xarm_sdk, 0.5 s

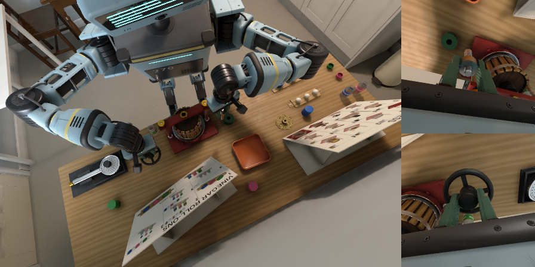R 479 -168 149, 0 0 -100, 26 -97 0, 31. L 380 158 187, 0 -1 -100, 34 -94 1, 29. Base. Camera 706 65 851, -36 -1 -93, 19 98 -9
right.set_servo_cartesian([478.7, -167.9, 149.3, 179.9, -0.1, 15.1])
right.set_gripper_position(239)
left.set_servo_cartesian([379.8, 158.2, 186.9, 179.7, 0.0, 19.8])
left.set_gripper_position(223)
base.move(0.0, 0.0, 0.0)

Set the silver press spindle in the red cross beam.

right.set_servo_cartesian([478.4, -168.3, 149.6, 179.9, -0.2, 14.9])
right.set_gripper_position(0)
left.set_servo_cartesian([394.8, 125.8, 203.6, 179.8, 0.0, 69.4])
left.set_gripper_position(5)
base.move(0.0, -0.2, 0.0)
